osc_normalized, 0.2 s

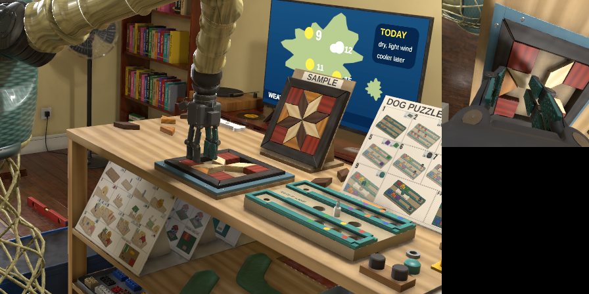R 486 -425 971, 0 0 -100, 99 -13 0, 48. Base. Camera -740 -1576 1486, 72 64 -28, 68 -73 7

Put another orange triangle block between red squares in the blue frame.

[0.141, 0.215, 0.033, 0.001, -0.002, 0.027, 0.14, 0.000, 0.000, 0.000]
